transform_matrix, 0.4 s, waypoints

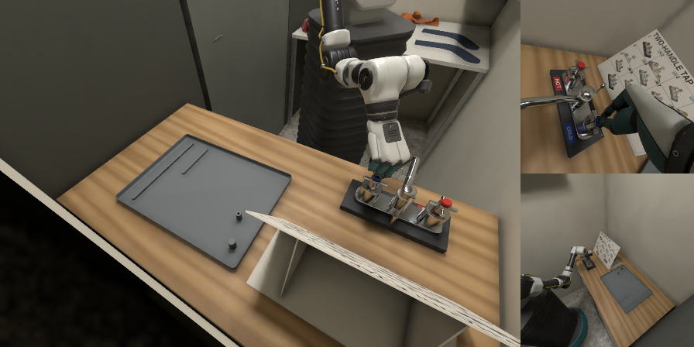R 595 -240 139, 0 0 -100, 100 -3 0, 0, tips 16 40 125, 18 50 125, 7 45 64, -10 43 56, -22 42 51. Base. Camera 893 -593 589, -64 12 -76, 23 97 -4
matrix: 0.032 0.999 -0.002 0.595 0.999 -0.032 0.003 -0.240 0.003 -0.003 -1.000 0.139; gripper: 0.000; thumb: 0.016 0.040 0.125; index: 0.018 0.050 0.125; middle: 0.007 0.045 0.064; ring: -0.010 0.043 0.056; little: -0.022 0.042 0.051
base: 0.000 0.000 0.000

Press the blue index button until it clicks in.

matrix: 0.031 1.000 -0.002 0.597 1.000 -0.031 0.000 -0.241 0.000 -0.002 -1.000 0.136; thumb: 0.016 0.051 0.122; index: 0.019 0.041 0.123; middle: 0.007 0.045 0.065; ring: -0.010 0.043 0.057; little: -0.021 0.041 0.052
